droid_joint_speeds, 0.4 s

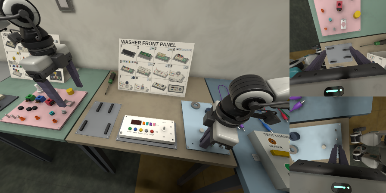R joints 115 53 -122 131 -86 72 4, 339 -211 29, 1 0 -100, -94 35 -1, 7. L joints 126 53 -120 98 -69 87 -57, 462 305 148, 0 0 -100, 99 -10 0, 101. Torso joints 279. Base. Camera 152 3 451, 71 3 -70, 4 -100 0

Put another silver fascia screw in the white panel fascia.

[0.21, -0.15, 0.24, -0.12, 0.43, 0.19, -0.33, 1.00, 0.00, 0.00, 0.00, -0.01, 0.00, 0.00, 0.00, 0.21, 0.000, 0.000, 0.000, 0.000]
